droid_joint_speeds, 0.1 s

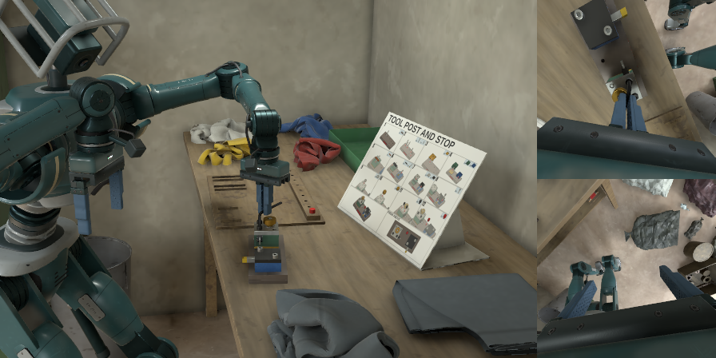R joints 135 81 -102 127 -64 111 -130, 289 -331 1059, 0 0 -100, 0 -100 0, 110. L joints 103 35 -105 100 -81 81 -47, 462 137 910, 0 -1 -100, -94 34 -1, 5. Torso joints 330. Base. Camera 857 -1369 1519, -24 92 -32, 97 25 0

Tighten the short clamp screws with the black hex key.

[0.00, 0.01, 0.00, 0.01, 0.00, 0.00, 0.00, 0.00, -0.03, -0.03, 0.03, -0.05, -0.02, 0.03, -0.47, 0.96, 0.000, 0.000, 0.000, 0.00]
